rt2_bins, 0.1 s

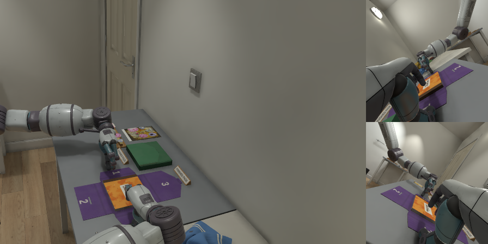R 731 -130 33, 0 57 -82, 1 82 57, 39, tips 22 18 145, 22 100 146, 8 54 93. L 734 141 32, 1 -57 -82, 1 82 -57, 37, tips 22 -19 144, 22 -99 146, 8 -54 93. Base. Camera 462 -886 713, 45 80 -40, 89 -45 9

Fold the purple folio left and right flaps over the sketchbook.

0 128 128 128 128 128 128 168 128 128 128 128 128 128 128 128 128 128 128 128 128 128 128 165 129 129 128 128 128 128 128 128 128 128 128 128
